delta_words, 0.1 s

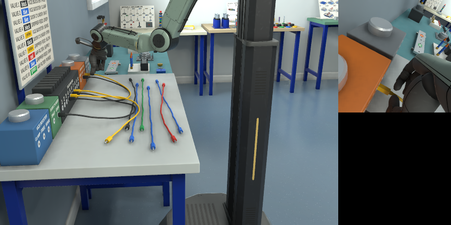R -397 459 1802, -21 98 -8, -6 7 100, 3, tips 22 40 128, 24 73 130, 8 51 87, -14 48 79. Base. Camera 1357, 0 35 94, 100 1 0

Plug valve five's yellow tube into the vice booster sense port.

R near 1 open 2t500499500i500502500m499501502r500500500 B500500500
